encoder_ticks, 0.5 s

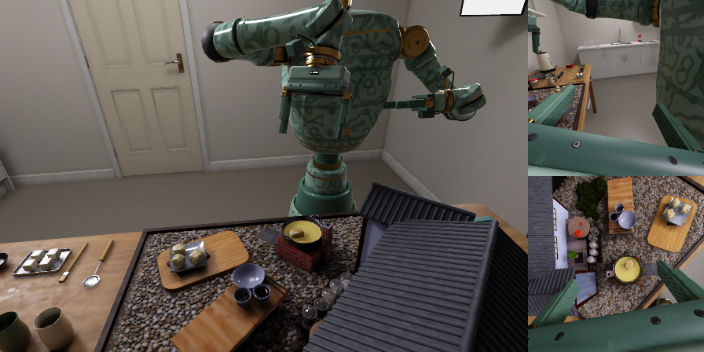R joints 106 37 -89 92 -146 116 52, 587 -231 1138, 38 -22 -90, -60 -80 -6, 110. L joints 13 43 -15 129 -80 77 -99, 304 91 1092, -16 -98 -7, -94 17 -28, 110. Torso joints 356. Camera 1129 -367 1348, -87 7 -49, 9 100 -3
3259,2465,1040,3090,383,3368,2640,110,2191,2535,1880,3514,1134,2923,919,110,356

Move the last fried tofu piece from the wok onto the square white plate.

3288,2479,1022,3124,396,3358,2667,110,2196,2574,1862,3535,1171,2877,907,110,318
